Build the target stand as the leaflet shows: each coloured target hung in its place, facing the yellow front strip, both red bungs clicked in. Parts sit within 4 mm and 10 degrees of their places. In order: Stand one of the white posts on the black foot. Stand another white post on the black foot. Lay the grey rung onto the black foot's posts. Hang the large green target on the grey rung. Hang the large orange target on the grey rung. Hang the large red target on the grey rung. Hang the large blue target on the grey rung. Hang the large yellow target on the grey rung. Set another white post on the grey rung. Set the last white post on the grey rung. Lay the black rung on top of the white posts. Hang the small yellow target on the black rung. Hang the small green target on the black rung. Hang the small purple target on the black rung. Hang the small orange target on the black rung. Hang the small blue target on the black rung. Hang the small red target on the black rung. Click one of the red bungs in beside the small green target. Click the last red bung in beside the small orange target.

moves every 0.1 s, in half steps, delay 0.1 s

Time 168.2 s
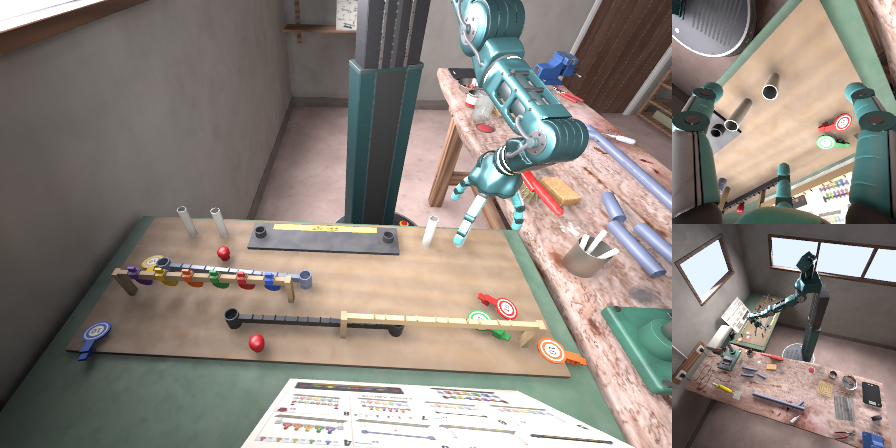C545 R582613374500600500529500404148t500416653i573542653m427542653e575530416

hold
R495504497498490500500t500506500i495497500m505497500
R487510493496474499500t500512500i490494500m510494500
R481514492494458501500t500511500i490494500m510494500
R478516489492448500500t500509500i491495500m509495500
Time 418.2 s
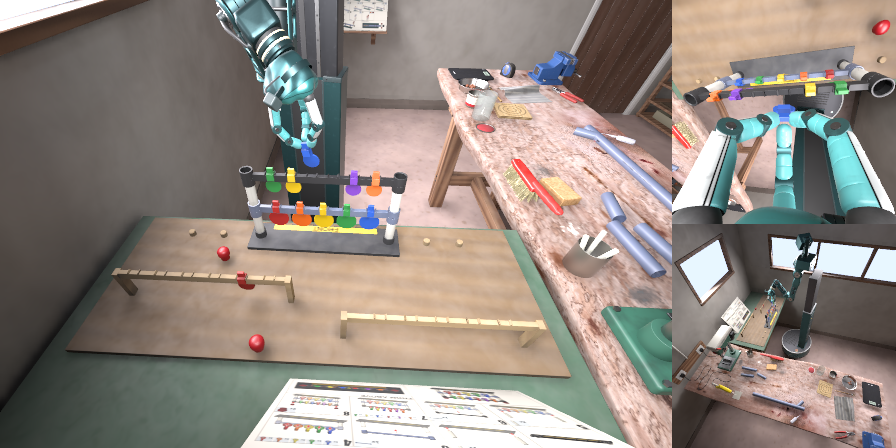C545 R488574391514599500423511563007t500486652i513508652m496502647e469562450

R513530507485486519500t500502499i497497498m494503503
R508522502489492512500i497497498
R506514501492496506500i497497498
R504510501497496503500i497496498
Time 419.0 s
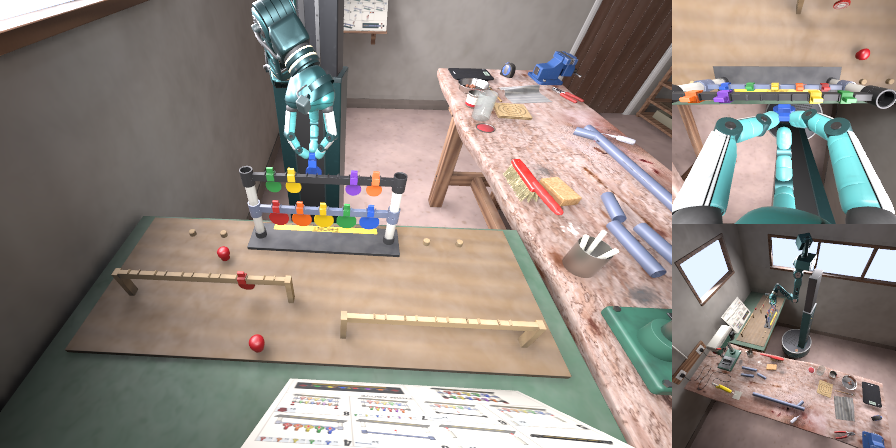C545 R490581392500599488416506554012t500485652i514508652m490506650e470563462

Ri497496498
Ri497496498
R501504496i497496498
R500512492502500500500i498496498
R499516487i498496498
R497516485i498496498
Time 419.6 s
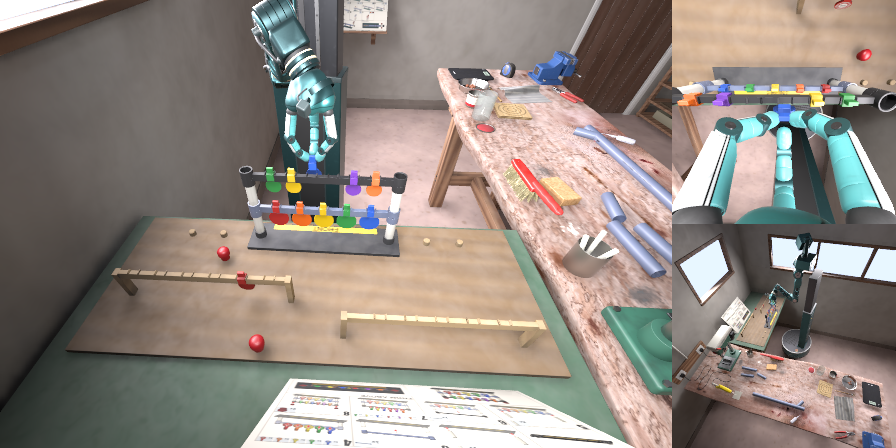C545 R490583391500599489416506554012t500485652i514508652m490506650e470563462

R499516487500500502500i498496498
R501518494i498495499
R502518502i498495499
R499516504i498495499
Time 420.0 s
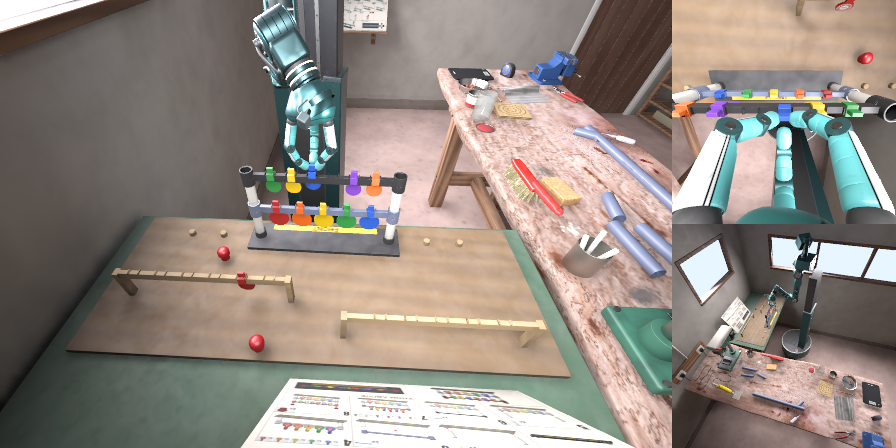C545 R490587389499599489416505554012t500485652i514508652m490506650e470563462

R500512502i497495498
Rt499503498i497495498
Ri497495498
Ri498495498
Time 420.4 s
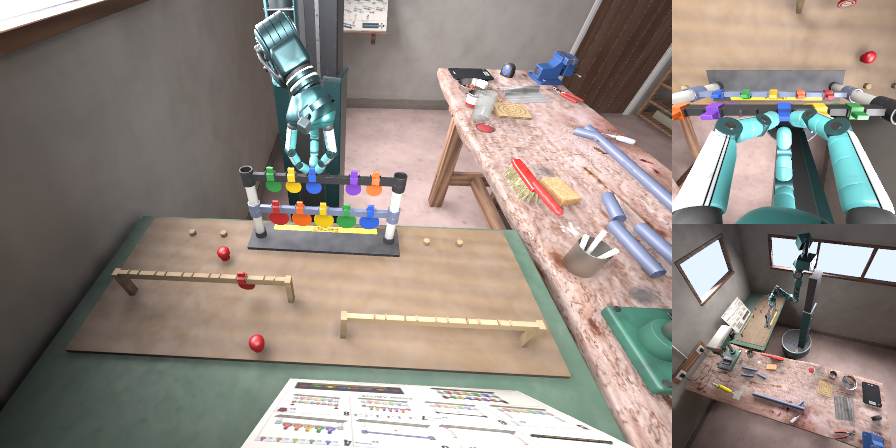C545 R490589389499599489416505554012t500485652i514508652m490506650e470563463

Ri498495498
R500500502t500502499i499498499
R500502502t500500501i500500501
Rt500499500i501500500m499501500
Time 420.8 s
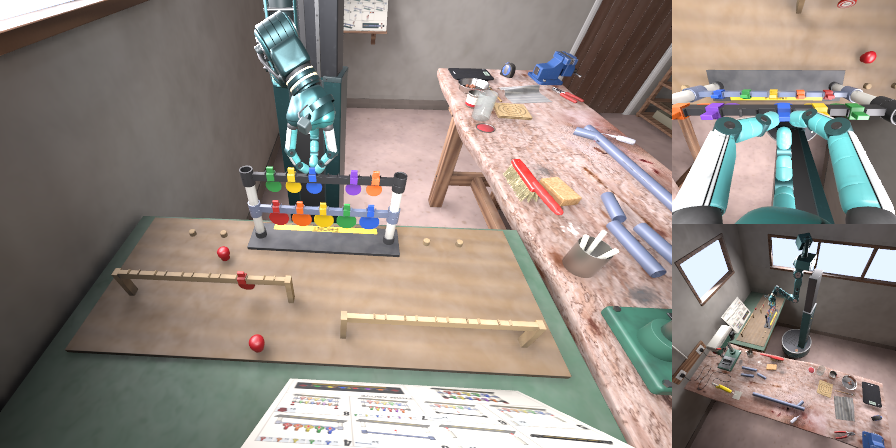C545 R490589389499599489416505554012t500485651i514508652m490506650e470563464

R500500500t500498500i501501500m498501500
R500490498t500498499i502501499m497502500
R500470498t500497500i503502500m497502500
R494450490t500495500i504502500m494503501
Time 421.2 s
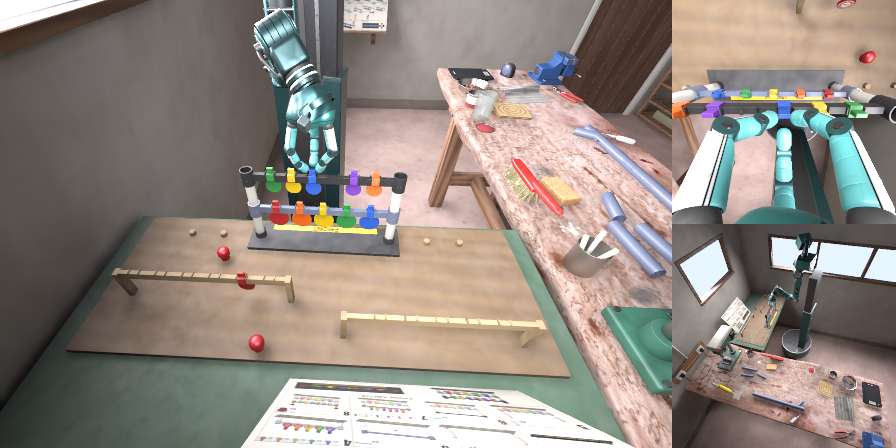C545 R490587389499599489416505554017t500482651i516509652m488507650e470563463

R484436480498498500500t500495501i504502501m494504502
R469434458496496501500m494503502
R451444435495494505500
R435470417495492505500
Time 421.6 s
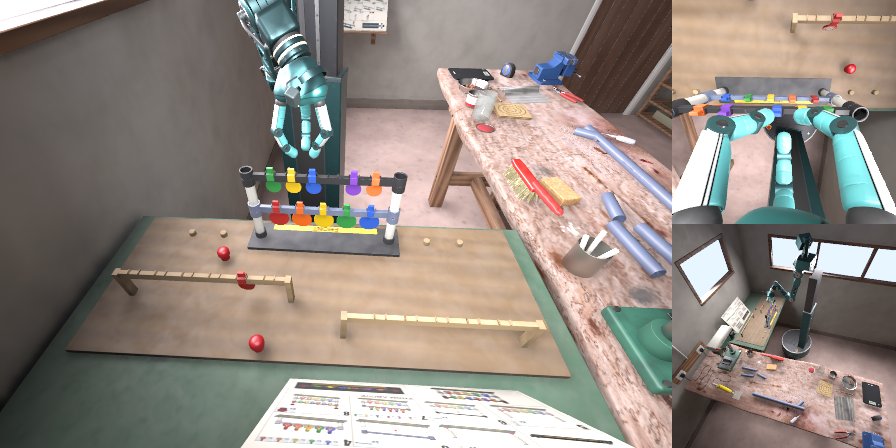C545 R485574383499599486415506553028t500477652i520511653m482511652e470562452

R427504407493494503500m498501501
R426536411
R431562418
R440582431498500500500
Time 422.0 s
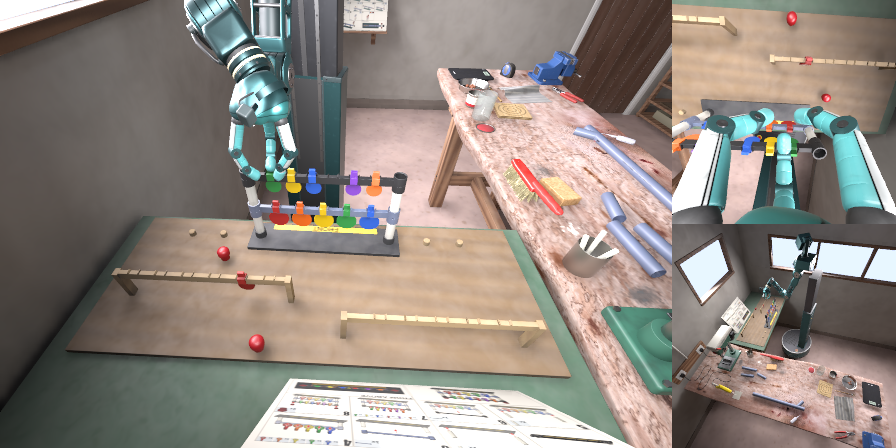C545 R470577363498599483413507549030t500477652i520512653m480512653e466558437

R446598440497504497500
R456600451498506498500
R466592461498506500500
R475574474498504500500
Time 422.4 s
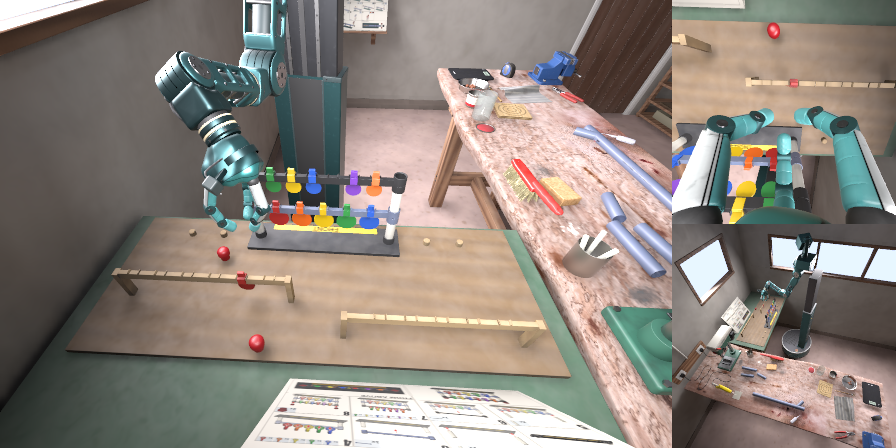C545 R459597351499599483415508552030t500477652i520512653m480512653e461556433

R483556484500504500500
R488538489
R493522494498502500500
R498512498
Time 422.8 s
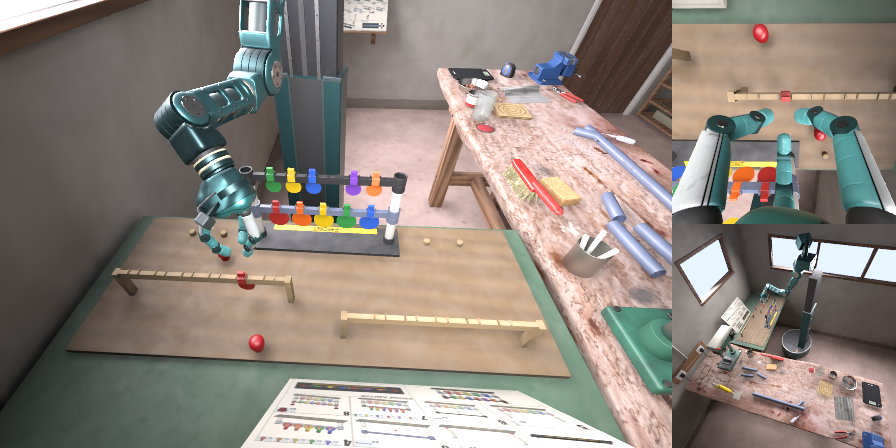C545 R455608347499599483416508554030t500477652i520512653m480512653e460555430

R500508500
R500504500
R500502500
hold
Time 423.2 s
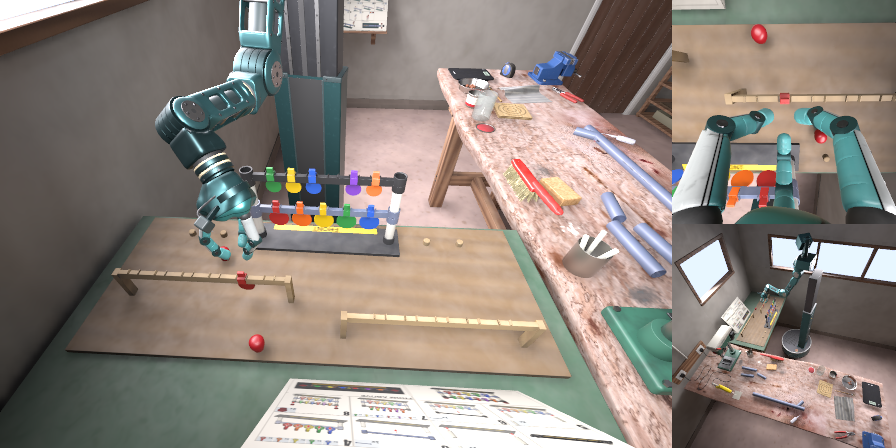C545 R455609347500598483416509554030t500477652i520512653m480512653e459555430

hold
R501524496
R499546494500502502500
R500548492
R500540492
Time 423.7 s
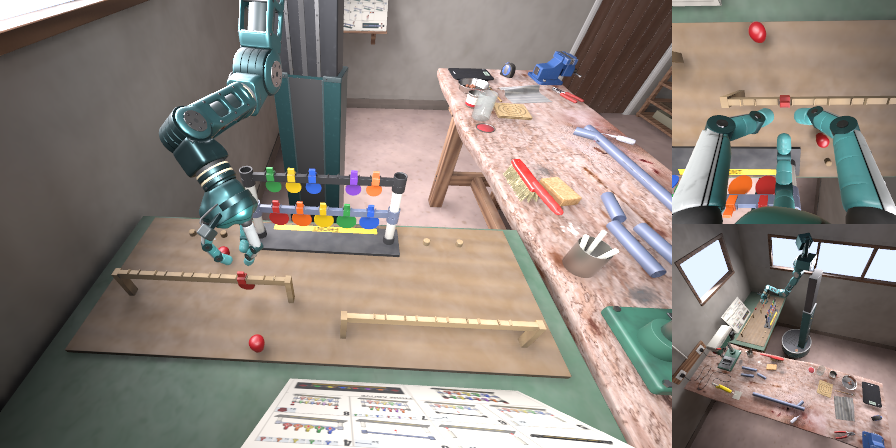C545 R455614346499598483417509554030t500477652i520512653m480512653e459555429

R499530494
R498520498
R500510500500500500500
R500504500
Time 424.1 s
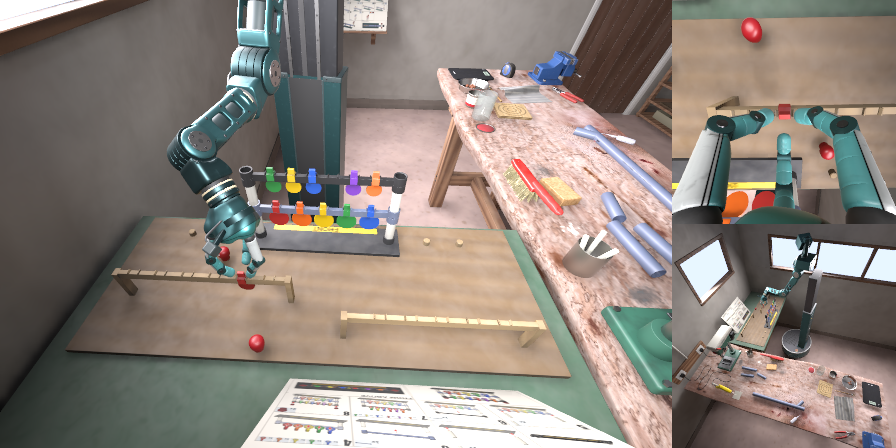C545 R455621345498598483417508554030t500477652i520512653m480512653e459553427

hold
hold
Rt500503500i497498500m503498500
Rt500505500i495497500m505497500
Rt500505500
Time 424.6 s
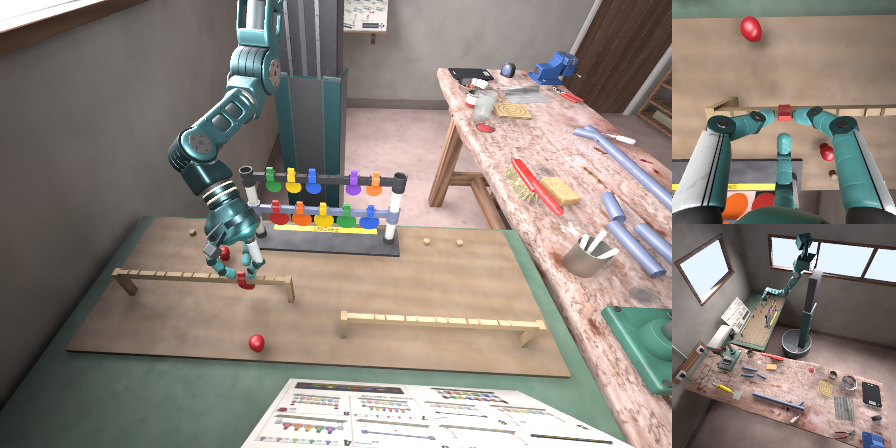C545 R455622345499598483417508555027t500479652i519511653m481511653e459553427

Rt500505500i495497500m505497500
Rt500505500i499499500m505497500
Rt500502499i495497497m504498498
Rt500504497i491495495m507496496
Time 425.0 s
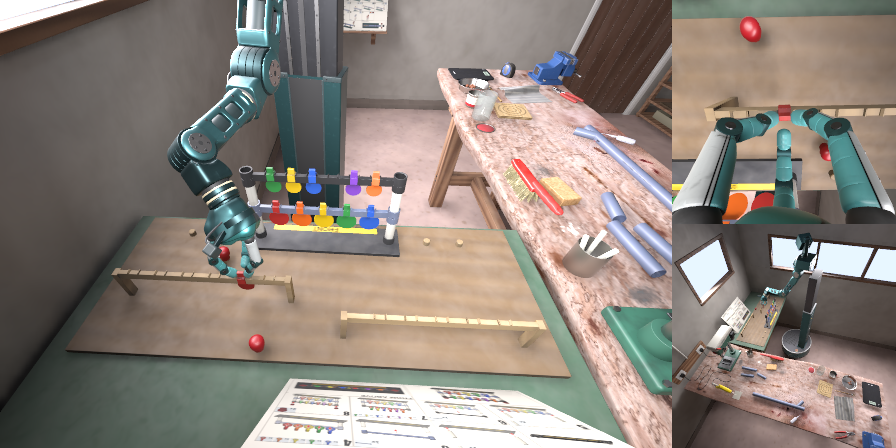C545 R455621345499598483417508555016t500485653i516509653m487508653e459553427

Rt500502498i493496496m503498497
R502500500502500500500m501500499
R500498498513500499500
R501494496521500499500
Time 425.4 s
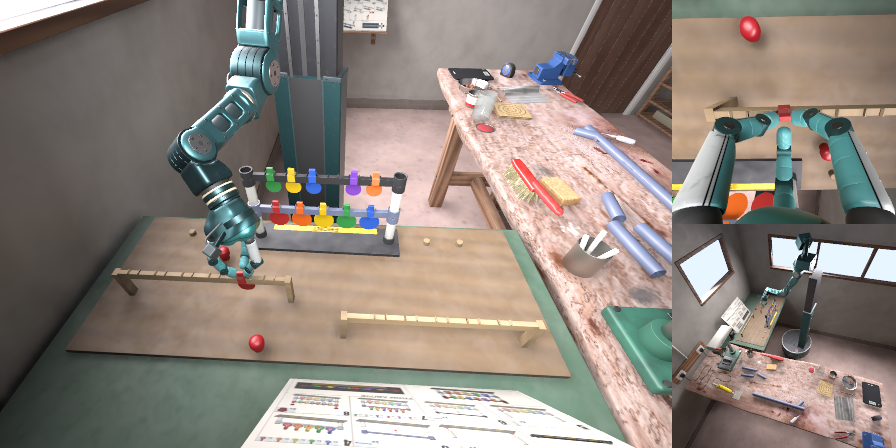C545 R455622345498599484417507555013t500484652i516509653m490505650e459553427

R501480496515500499500t500503498i492495496m501499499
R502464498506500499500t500504498i491495495m503498498
R502450509505502497500t500504498i495497497m501499499
R506440520510504494500t500502499i498499499m498501501
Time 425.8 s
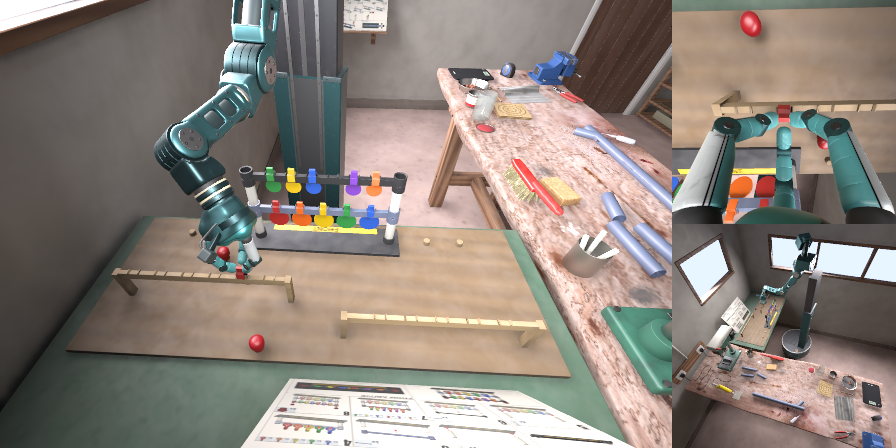C545 R455616345499600494417503555010t500484651i513508651m492505649e458550421

R508426537517510489500
R512414554524514485500t500503499i496497499m499500501
R518408564524516483500t500504498i495496497m502499499
R526406567523518481500t500505498i493495497m503498499
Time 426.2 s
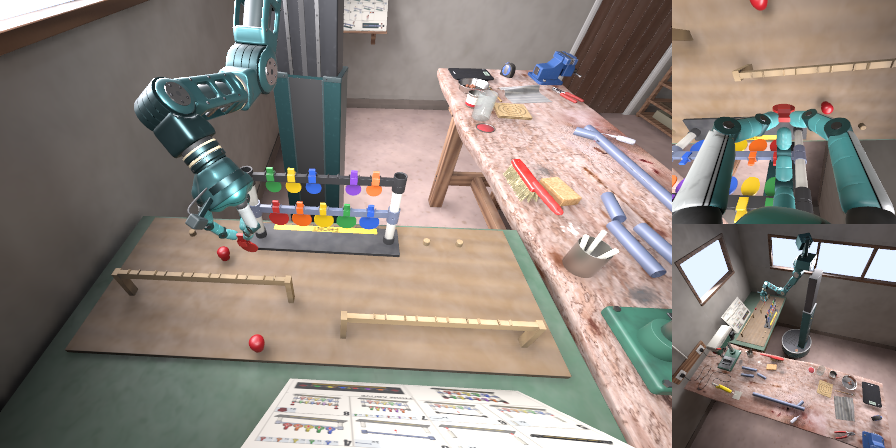C545 R458599354508599506422502562012t500485651i514508652m490506650e458552424

R535406570515516479500t500506497i493495496m504498498
R546408568509514478500t500507497i492494496m504498498
R559416567501510478500i492495496
R571426568496504481500i492494496
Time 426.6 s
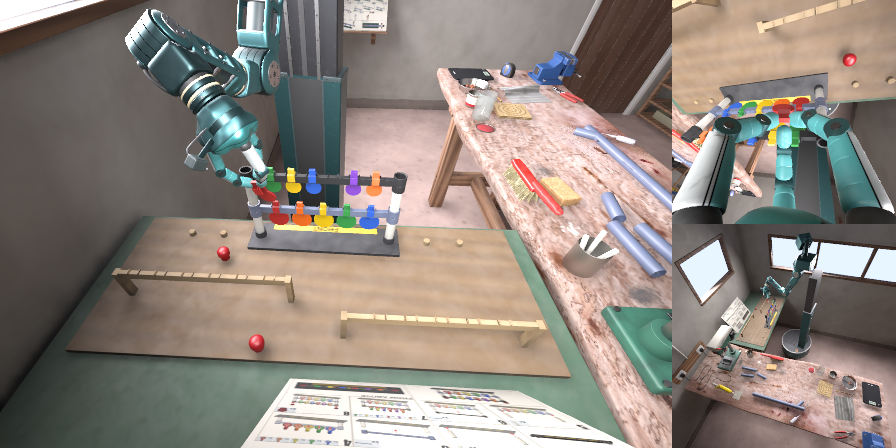C545 R466579369524596512430508571008t500485651i513508652m494503648e458554429

R582444572492496488500i492494496
R592464574488488499500i492494496
R597494569482484514500i492494495
R593518558478482524500i492494495
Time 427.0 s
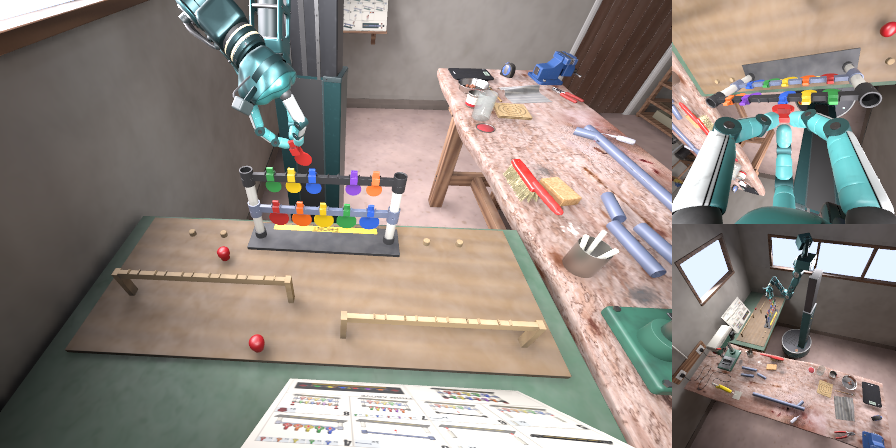C545 R484569384527596505428517567007t500485651i513508652m495503647e464559440

R577536540479484528500t500506498i494494497m499501501
R558546524482486527500t500503499i497497499m496502503
R537542509487490522500t500504498i496496498m497502502
R522530501490494516500t500505498i494495497m499501501
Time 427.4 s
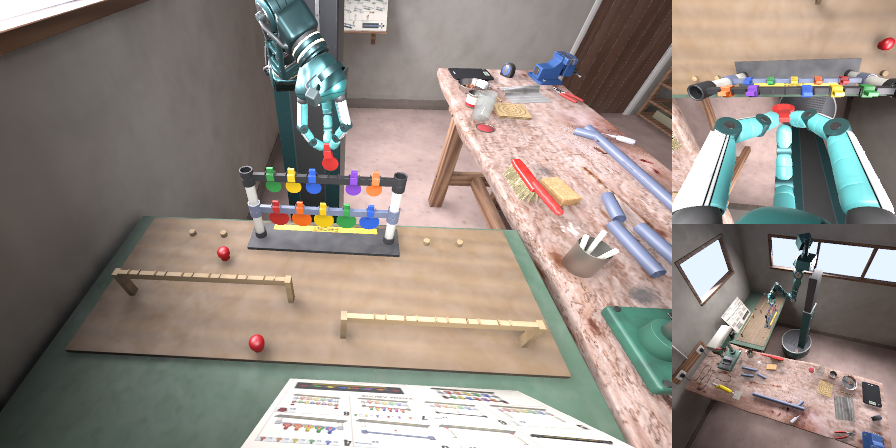C545 R499577392507600493418509556010t500485651i514508652m493504649e471563455

R513520499494498509500t500504498i495495497
R509512498495500505500t500502499i498496498m498501501
R506506499i498496498
R504504501i498496498
